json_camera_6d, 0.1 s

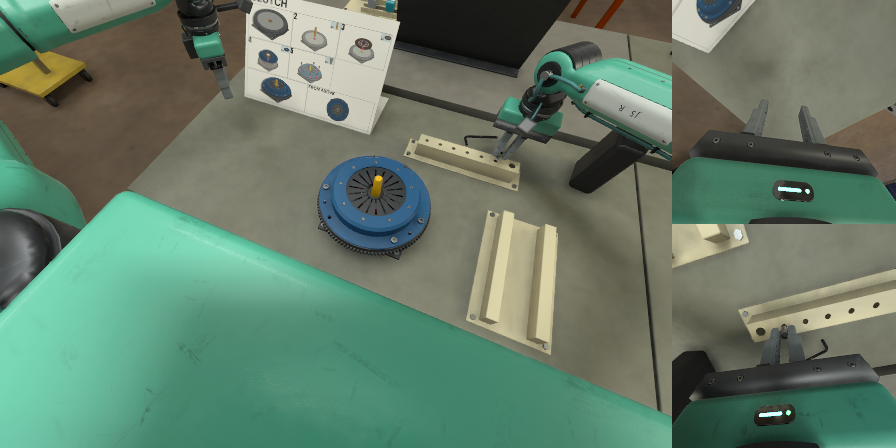R 400 -173 667, -1 47 88, -89 -41 21, 12. L -256 -320 642, 0 49 87, 33 82 -46, 46. Base. Camera 1403, 0 -47 -88
{"right": {"position": [0.400, -0.173, 0.667], "rotation": [-0.457, 0.784, -0.420, -0.889, -0.406, 0.210], "gripper": 0.012}, "left": {"position": [-0.256, -0.320, 0.642], "rotation": [0.943, -0.292, 0.158, 0.332, 0.824, -0.460], "gripper": 0.046}, "base": [0.000, 0.000, 0.000]}

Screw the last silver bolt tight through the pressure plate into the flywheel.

{"right": {"position": [0.399, -0.188, 0.636], "rotation": [-0.457, 0.784, -0.420, -0.889, -0.407, 0.208], "gripper": 0.009}, "left": {"position": [-0.256, -0.320, 0.642], "rotation": [0.943, -0.292, 0.158, 0.332, 0.823, -0.461], "gripper": 0.046}, "base": [0.000, 0.000, 0.000]}
